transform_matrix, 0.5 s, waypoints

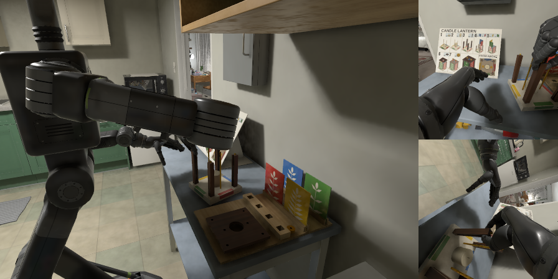R 390 22 172, 41 5 -91, -14 99 0, 4, tips 15 33 124, 16 59 125, 6 45 63, -10 42 56, -22 42 51. L 339 155 111, 46 -52 -71, -88 -39 -28, 96, tips 15 12 123, 21 -106 124, 4 -106 125, -13 -107 122, -28 -104 102. Base. Camera 94 -794 540, 38 86 -35, 91 -42 -2
right matrix: -0.901 -0.136 0.411 0.390 -0.125 0.991 0.052 0.022 -0.415 -0.004 -0.910 0.172; gripper: 0.004; thumb: 0.015 0.033 0.124; index: 0.016 0.059 0.125; middle: 0.006 0.045 0.063; ring: -0.010 0.042 0.056; little: -0.022 0.042 0.051
left matrix: 0.128 -0.876 0.464 0.339 -0.758 -0.388 -0.524 0.155 0.640 -0.285 -0.714 0.111; gripper: 0.096; thumb: 0.015 0.012 0.123; index: 0.021 -0.106 0.124; middle: 0.004 -0.106 0.125; ring: -0.013 -0.107 0.122; little: -0.028 -0.104 0.102
base: 0.000 0.000 0.000

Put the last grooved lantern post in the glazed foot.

right matrix: -0.901 -0.135 0.412 0.390 -0.125 0.991 0.052 0.022 -0.415 -0.005 -0.910 0.163; gripper: 0.000; thumb: 0.018 0.061 0.111; index: 0.021 0.033 0.112; middle: 0.006 0.045 0.064; ring: -0.010 0.042 0.057
left matrix: 0.128 -0.876 0.464 0.339 -0.758 -0.388 -0.525 0.155 0.640 -0.285 -0.714 0.111
